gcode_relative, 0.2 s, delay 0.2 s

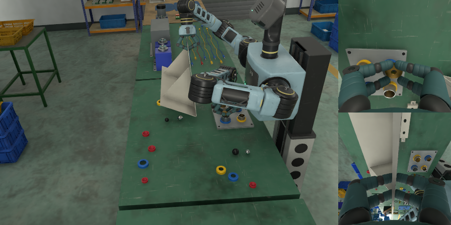R 361 -300 309, -1 29 -96, -100 -3 0, 0, tips 19 -5 107, 19 8 107, -19 5 107, -19 -8 107. L 205 -71 71, 0 1 -100, 100 4 1, 1, tips 19 7 108, 19 -10 108, -19 -16 110, -19 13 110. Base. Camera 435 1103 889, 3 -83 -56, -100 1 -6

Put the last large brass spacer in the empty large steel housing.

T2 G91 G1 X-0.9 Y-2.0 Z-5.8 A0.1 B0.1 C-0.4 S0.5
